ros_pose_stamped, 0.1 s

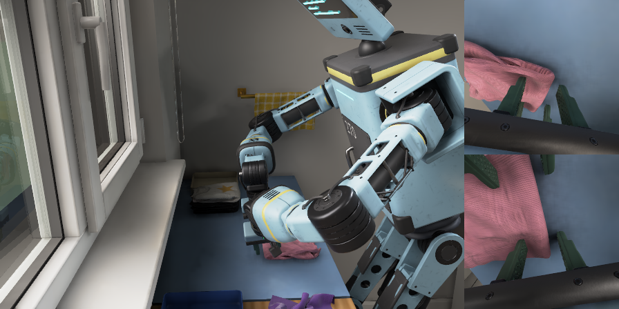R 364 -16 784, -14 -6 -99, 99 -3 -14, 46. L 365 80 787, -12 -52 -84, 99 -3 -13, 47. Base. Camera 474 1174 1416, -1 -95 -30, -100 2 -3
right_pose: {position: {x: 0.3639, y: -0.0160, z: 0.7837}, orientation: {x: -0.715, y: -0.695, z: 0.070, w: 0.028}}
right_gripper: {position: 0.0464}
left_pose: {position: {x: 0.3653, y: 0.0801, z: 0.7871}, orientation: {x: 0.678, y: 0.681, z: -0.237, w: 0.146}}
left_gripper: {position: 0.0472}
base: {forward: 0.0000, left: 0.0000, turn_left: 0.000}

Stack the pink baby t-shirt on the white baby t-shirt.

right_pose: {position: {x: 0.3639, y: -0.0160, z: 0.7806}, orientation: {x: -0.715, y: -0.695, z: 0.070, w: 0.028}}
left_pose: {position: {x: 0.3653, y: 0.0801, z: 0.7846}, orientation: {x: 0.678, y: 0.681, z: -0.237, w: 0.146}}
